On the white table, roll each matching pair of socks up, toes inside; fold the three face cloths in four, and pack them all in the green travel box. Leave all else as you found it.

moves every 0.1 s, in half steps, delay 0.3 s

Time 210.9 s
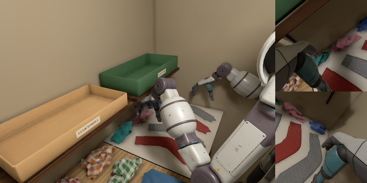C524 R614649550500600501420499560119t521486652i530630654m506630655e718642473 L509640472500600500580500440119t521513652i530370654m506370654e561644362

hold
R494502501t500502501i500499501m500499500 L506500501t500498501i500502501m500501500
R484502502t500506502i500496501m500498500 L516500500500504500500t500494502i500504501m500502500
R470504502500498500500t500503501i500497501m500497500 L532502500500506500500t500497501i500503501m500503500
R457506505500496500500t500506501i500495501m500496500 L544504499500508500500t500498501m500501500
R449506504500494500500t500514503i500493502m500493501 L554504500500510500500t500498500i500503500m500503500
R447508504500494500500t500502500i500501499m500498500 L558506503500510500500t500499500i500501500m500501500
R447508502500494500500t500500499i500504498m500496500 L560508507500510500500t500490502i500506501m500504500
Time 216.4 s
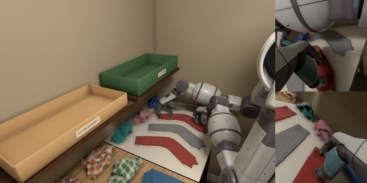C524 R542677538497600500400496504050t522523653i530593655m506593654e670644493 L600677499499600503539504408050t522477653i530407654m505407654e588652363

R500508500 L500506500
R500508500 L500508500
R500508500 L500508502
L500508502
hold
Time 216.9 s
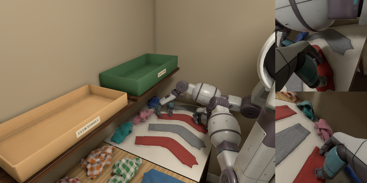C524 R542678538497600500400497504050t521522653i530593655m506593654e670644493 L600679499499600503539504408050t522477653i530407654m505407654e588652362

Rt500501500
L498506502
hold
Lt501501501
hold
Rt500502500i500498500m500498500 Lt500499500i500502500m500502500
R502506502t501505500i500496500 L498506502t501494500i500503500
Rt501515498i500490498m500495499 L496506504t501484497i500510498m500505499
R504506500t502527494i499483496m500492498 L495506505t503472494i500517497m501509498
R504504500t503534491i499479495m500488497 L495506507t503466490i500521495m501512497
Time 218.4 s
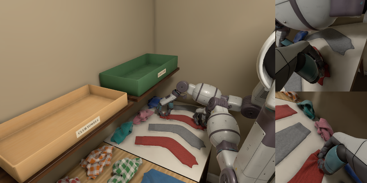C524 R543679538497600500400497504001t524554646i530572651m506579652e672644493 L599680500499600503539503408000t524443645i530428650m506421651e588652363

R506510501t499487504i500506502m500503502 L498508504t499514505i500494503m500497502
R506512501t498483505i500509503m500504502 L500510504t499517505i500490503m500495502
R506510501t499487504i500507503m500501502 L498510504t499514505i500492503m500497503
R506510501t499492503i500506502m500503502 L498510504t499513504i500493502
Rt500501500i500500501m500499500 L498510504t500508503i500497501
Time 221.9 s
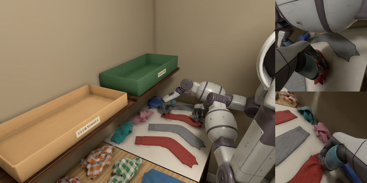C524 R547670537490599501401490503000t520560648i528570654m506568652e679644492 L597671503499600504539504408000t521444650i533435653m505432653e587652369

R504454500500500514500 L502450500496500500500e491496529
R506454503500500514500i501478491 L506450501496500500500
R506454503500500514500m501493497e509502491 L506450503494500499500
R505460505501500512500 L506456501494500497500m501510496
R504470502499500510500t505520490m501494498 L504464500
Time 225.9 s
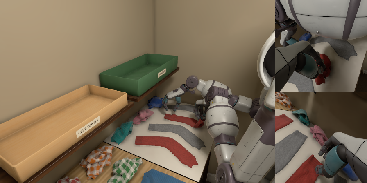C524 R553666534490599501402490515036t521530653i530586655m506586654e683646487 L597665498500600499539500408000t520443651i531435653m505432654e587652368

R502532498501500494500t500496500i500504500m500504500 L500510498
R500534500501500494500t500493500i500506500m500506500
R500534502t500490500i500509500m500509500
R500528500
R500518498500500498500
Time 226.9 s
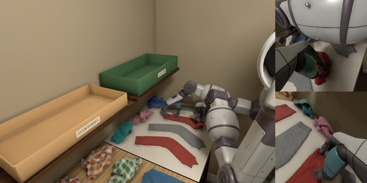C524 R554677534497600501401497516060t521518653i530598655m506598654e681647485 L597668497500600499539500408000t520443651i531435653m505432654e587652366

hold
R500502500
L500502498
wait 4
R500504500
R500506500
R500506500
R500506500
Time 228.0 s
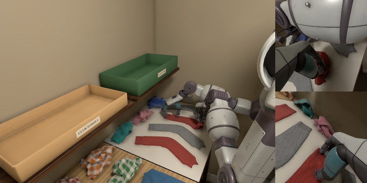C524 R554677534497600501401497516060t521518653i530598655m506598654e682647485 L597668497500600499539500408000t520443651i531435653m505432654e587652366

R500506500t501500500
R500506500
L500500502
R500506500
Rt501500501
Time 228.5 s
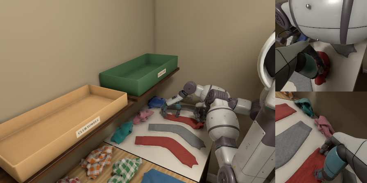C524 R554678534497600501401497516060t521518653i530598655m506598654e681647485 L597668497500600499539500408000t520443651i531435653m505432654e587652366

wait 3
R502506500t501505500i500496500m500498500
R504506500t501511499i500493500m500496500
R504504498t501515498i500490499m500495499
R504504498t501515498i500491499m500495499
Rt501512498i500492499m500494499
R504504500t501508499i500494499m500494500
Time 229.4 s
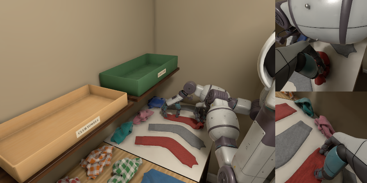C524 R554678534498600501401498516052t521522653i530594655m506596654e682647485 L597668497500600499539499408000t520443651i531435653m505432654e587652366

Rt500506499i500495499m500494500
R504504498t500505500i500495500m500495500
R504504498t500502500i500497500
R504504500t500503500i500497500m500496500
R504506500t500500501
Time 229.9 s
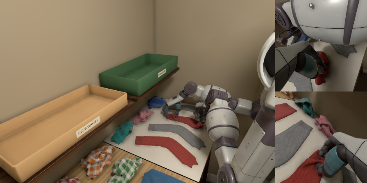C524 R555678534497600501401497516027t522538651i530583653m506587654e683647484 L597668497500600500539500408000t520443651i531435653m505432654e587652366

Rt500501500i500498500m500497500
R504506500t500499500
R504506500t500502500i500497500m500497500
R504506500t500503500i500497500
R504504498
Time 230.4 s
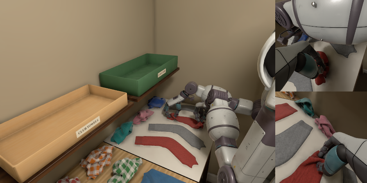C524 R556679533497600501401497516019t522541651i530579653m506582653e684647484 L597668497500600500539500408000t520443651i531435653m505432654e587652366

Rt500500501m500499500
Rt500497501i500500501
Rt500495502i500501501m500499501
hold
hold
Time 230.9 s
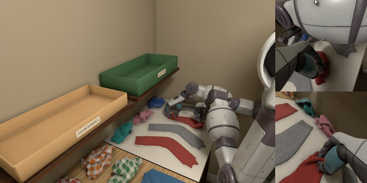C524 R557679533497600501401497516013t522544651i530576654m506580653e685647484 L597668497500600499539500408000t520443651i531435653m505432654e587652366

R502506500t500495501i500502500
R504506500t499495502
Rt499494502m500499500
R504504500t500496501
R506506501t500502499i500496499m500498499
R506506501t501508498i500493498m500497499
R504504500t501509498i500492498m500496499
R504502500
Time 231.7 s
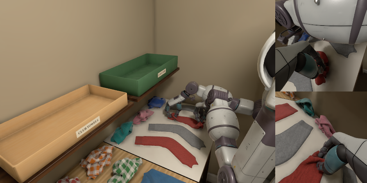C524 R557678533497600501401497516016t522542652i530578654m506578654e685647484 L597668497500600499539500408000t520443651i531435653m505432654e587652366

R502502500t500505499i500496500
R504504498m500498500
Rt500504499i500496499
R504504498t500505499i500495499m500497500
R504506500
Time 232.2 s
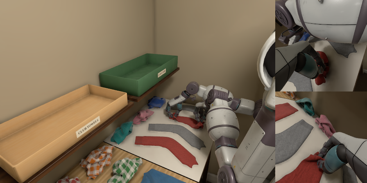C524 R558679533497600501401497516004t523549651i530572653m506575653e686647484 L597668497500600500539500408000t520443651i531435653m505432654e587652366

R506506501t500506498m500497499
Ri499494498m500497499
Rt500506498i499493498
R502504500
hold
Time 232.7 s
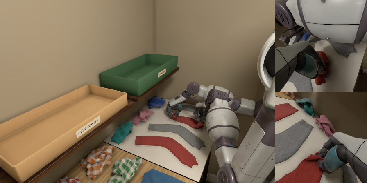C524 R559679533496600501401496516002t522550651i530572654m506573653e687647484 L597668497500600500539500408000t520443651i531435653m505432654e587652366

hold
R500492500 L500496502
R498478500500500502500 L500490504
R496458502500498502500t501507498m500498500 L499482508
R494446501500496504500 L499474508
R492438501500496504500 L499470506e492496519
R490440499500496504500t501508498i500493498m500498499 L498466504e490496519
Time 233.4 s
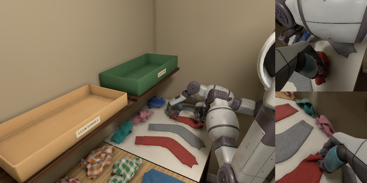C524 R559676533496600501401496516002t522549651i529571654m506572653e687646485 L597667497500600500539500408000t520443651i531435653m505432654e587652368

R488438499500494504500 L496460502e490496519
R484436496499492506500m500497499 L494454497
R482436496499492508500i500492497 L493450493
R479436493499490508500t501508497 L491446491
R477448489499490506500e476496515 L487452488
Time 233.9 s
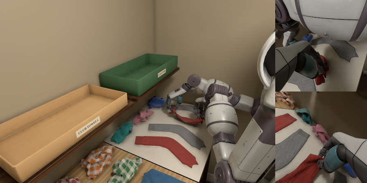C524 R556661533492600501401492512001t522550651i530571654m506571653e684644490 L597658498500600500539500408000t520443651i531435653m505432654e585651372

R476458485499490506500 L486462486
R473474475499492506500 L481474476
R468478466499494506500 L477478469500502500500
R463484455500496504500 L470484460500504500500
R458486449500496504500 L465488454500504500500e465496458
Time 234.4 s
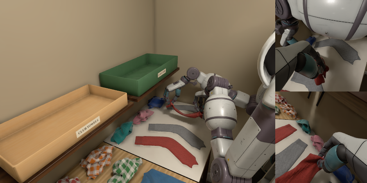C524 R551647530486599500401486504001t522550651i530571654m506571653e679643494 L594647496500600500539500408000t520443651i531435653m505432654e583650374

R458492445500496502500 L463492451500504500500e448490449
R458494447502496502500 L463496451e448488447
R460496449502496502500 L465498454500502500500
R462500449500496502500 L467500454
R464500449500496500500e464508478 L467500456
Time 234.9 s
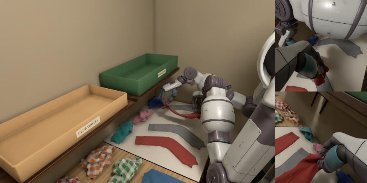C524 R541644518483599499401483500001t523550651i530571654m506571653e671645490 L586643485500600500536501407000t520443651i531435653m505432654e573648364

R463500451500496500500e465506476 L467500456
R464502449500496500500e467506476 L467504454
R463502451500496500500 L467502454
R464504449e473500491 L469506452
R463504451500498500500e482492518 L469506454
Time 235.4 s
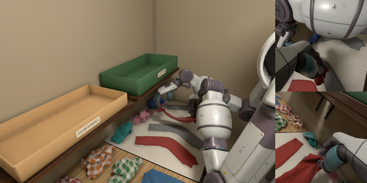C524 R531644506483599499402483496001t523550651i530571654m506571653e662646485 L577643474500600500535500406000t520443651i531435653m505432654e568646350

R470502460e487490521 L474504461
R479504471500498502500e489496507 L479504471
R488502484 L489502487
hold
hold
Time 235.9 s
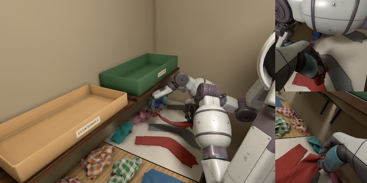C524 R523645495483599499402483495001t523550651i530571654m506571653e657645486 L570644463500600501535501407000t520443651i531435653m505432654e565643337

hold
L500500500
hold
hold
hold
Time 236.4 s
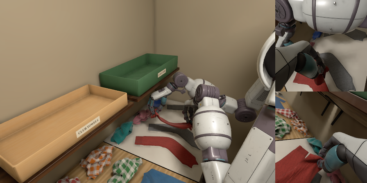C524 R521645493482598499402482494001t523550651i530571654m506571653e657645486 L569644462500600500535500407000t520443651i531435653m505432654e565643337

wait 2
R496506496500500498500 L496506496
R491514489500498496500 L493514489
R486522482501498494500 L490526483500498500500
R482528478501498494500e489494511 L488532478
R481530476501498494500e493488527 L487534474500498500500
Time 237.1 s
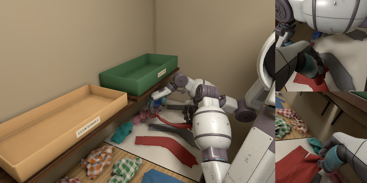C524 R521646493483599499402483494001t523550651i530571654m506571653e656645486 L569645461500600500535500407000t520443651i531435653m505432654e565643335

R481532478500498496500e493490521 L487534474
R481532478500498498500 L487534476
R483534476 L487536476
R483532476 L487534474
R483532476500500500500e494498501 L489534473
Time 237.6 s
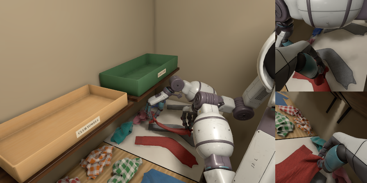C524 R517653487488599499401488492001t523550651i530571654m506571653e653644488 L566653456500600500537500407000t520443651i531435653m505432654e566640324

R483534476e496492520 L489532473
R482532478e494492513 L489532475
R482534478 L489534475498498498500
R483532476 L489534475
R483534474500500498500e488498503 L489536473500500500500
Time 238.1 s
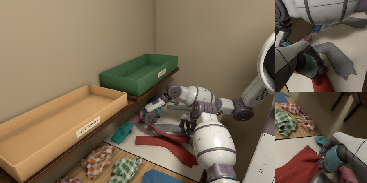C524 R512661482488599499401488492001t523550651i530571654m506571653e652643489 L563661449500600500537500407000t520443651i531435653m505432654e567636313

R483532474500498496500e484490520 L489534475502500502500
R480530480501498492500e474486519 L489534475504498502500
R481530478499498490500e470490502 L489532477
R482524480501498490500e470490502 L490528479504498500500
R488520482501498492500e477490509 L494520483504498500500
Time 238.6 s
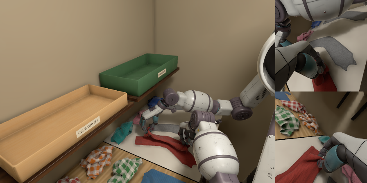C524 R508670476491600499401491491001t523550651i530571654m506571653e648642489 L560670443500600500537500407000t520443651i531435653m505432654e568632304

Re487492511 L497512490
hold
hold
hold
hold
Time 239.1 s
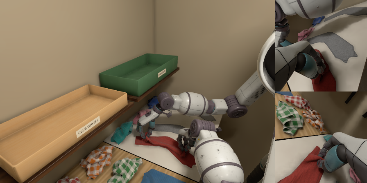C524 R505675472497600499401497490001t523550651i530571654m506570653e643640491 L558675439499600503539503408000t520443651i531435653m505432654e570629298

hold
hold
R498504500 L500504500
R496508500 L500508498
R494512497t500505499i500494499m500499500e495496507 L500514496
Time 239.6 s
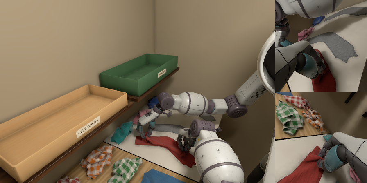C524 R505674472497600499401497490001t523550651i530571654m506570653e643640491 L558675439499600503539503408000t520443651i531435653m505432654e570629298

R494512497t499498501i500499500m500502501e494492515 L499514494
R494508499t499492502i500503501m500504501 L501510492t504483492i498513494m501508496
R494504499i500503500m500503500 L501502494t502498499i498504499m501503499
R494500499t499490501i500506500m500505500 L501500494t501513502i499494501m500496500
R494500499t500497500i500501500m500501500 L501500494t502511503i499496502m500498501
